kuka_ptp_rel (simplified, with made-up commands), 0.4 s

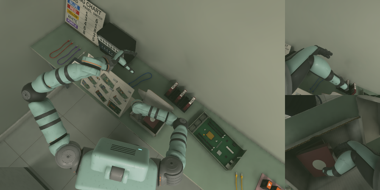R joints 59 28 -73 96 97 -129 47, 388 -132 939, -6 -83 -55, 28 52 -81, 43, tips 12 14 104, 18 69 104, 4 69 105. L joints 106 64 -55 104 109 -65 121, 455 19 1489, 4 -86 -50, -100 -7 3, 81, tips 13 10 103, 18 -89 104, 3 -89 105. Torso joints 369. Base. Camera 18 -14 2149, 40 -4 -92, 14 -98 10

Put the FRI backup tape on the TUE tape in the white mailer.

R: PTP_REL {A1 -5.20, A2 0.53, A3 4.21, A4 1.92, A5 -9.93, A6 6.06, A7 -5.03}
R: GRIP(42.8)
R: SET_index({index_x 0.0, index_y -3.6, index_z 1.4})
L: PTP_REL {A1 0.05, A2 -0.01, A3 0.01, A4 -0.07, A5 0.06, A6 -0.04, A7 -0.03}
